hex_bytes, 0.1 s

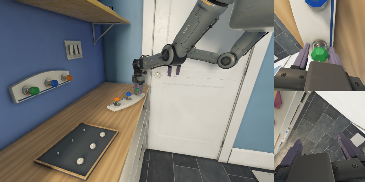R 314 247 1074, 0 100 0, 83 0 56, 94. L 14 354 943, 0 100 0, -63 0 77, 50. Base. Camera 405, 1 35 94, 100 -2 0

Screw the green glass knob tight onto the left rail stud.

8008008008008008000008018008008017F456D787800800800
